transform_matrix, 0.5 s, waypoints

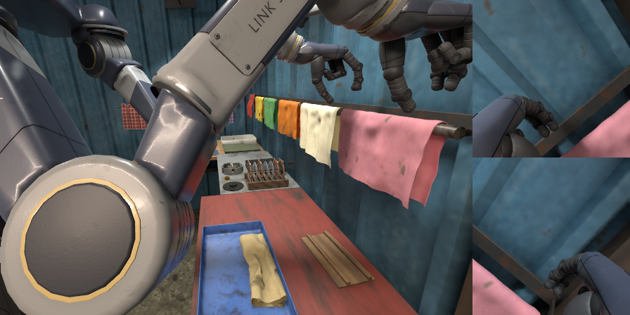R 654 -179 1274, 42 6 -90, 90 13 43, 46, tips 15 16 124, 23 77 126, 6 77 125, -10 40 66, -21 39 60. L 654 32 1273, 42 -6 -91, -90 13 -43, 46, tips 15 -17 124, 24 -78 125, 6 -78 125, -10 -40 66, -22 -39 60. Base. Camera 357 -478 1290, 9 95 -29, 99 -11 -5
right matrix: -0.139 0.896 0.422 0.654 0.990 0.125 0.059 -0.179 0.000 0.426 -0.905 1.274; gripper: 0.046; thumb: 0.015 0.016 0.124; index: 0.023 0.077 0.126; middle: 0.006 0.077 0.125; ring: -0.010 0.040 0.066; little: -0.021 0.039 0.060
left matrix: -0.139 -0.896 0.421 0.654 -0.990 0.126 -0.059 0.032 0.000 -0.425 -0.905 1.273; gripper: 0.046; thumb: 0.015 -0.017 0.124; index: 0.024 -0.078 0.125; middle: 0.006 -0.078 0.125; ring: -0.010 -0.040 0.066; little: -0.022 -0.039 0.060
base: 0.000 0.000 0.000

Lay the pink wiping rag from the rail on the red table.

right matrix: -0.139 0.896 0.422 0.661 0.990 0.125 0.060 -0.177 0.001 0.426 -0.905 1.258; gripper: 0.043; thumb: 0.015 0.017 0.124; index: 0.023 0.076 0.126; middle: 0.006 0.076 0.125
left matrix: -0.139 -0.896 0.421 0.661 -0.990 0.126 -0.059 0.030 -0.001 -0.425 -0.905 1.258; gripper: 0.044; thumb: 0.015 -0.020 0.124; index: 0.024 -0.075 0.125; middle: 0.006 -0.075 0.125; little: -0.021 -0.039 0.060
